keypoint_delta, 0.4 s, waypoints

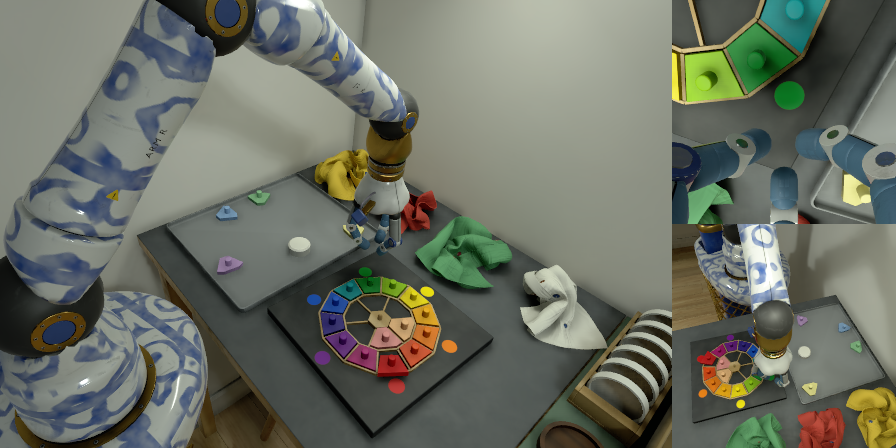R 104 535 621, 1 100 0, -53 1 85, 19, tips 0 -18 147, 15 8 146, -15 9 146. Base. Camera 611, 4 62 78, 100 -6 0

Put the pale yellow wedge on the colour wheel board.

R471510601513500516486500488t500501500i500500500m500500500 B500500500
